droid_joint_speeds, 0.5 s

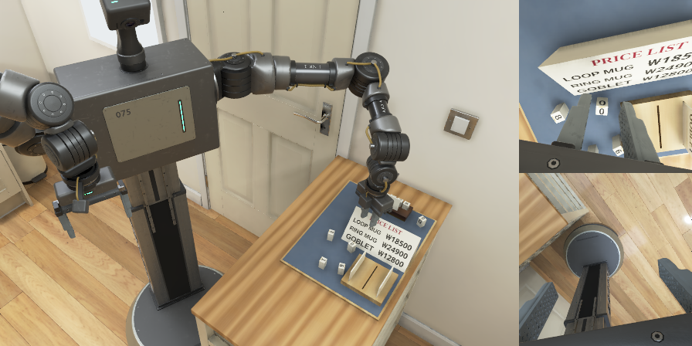R joints 154 25 -128 141 -43 32 -160, 335 -192 432, 0 0 -100, 0 -100 0, 110. L joints 86 71 -108 98 -69 -4 26, 421 532 132, 0 0 -100, 100 1 0, 32. Torso joints 910. Base. Camera 1027 -174 1129, -65 35 -68, 47 88 0

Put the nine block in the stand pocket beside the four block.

[0.01, 0.00, 0.00, -0.01, 0.00, 0.01, 0.00, 0.00, -0.08, -0.50, 0.03, 0.03, 0.00, -0.10, 1.78, 0.71, -0.003, 0.000, 0.000, 0.000]
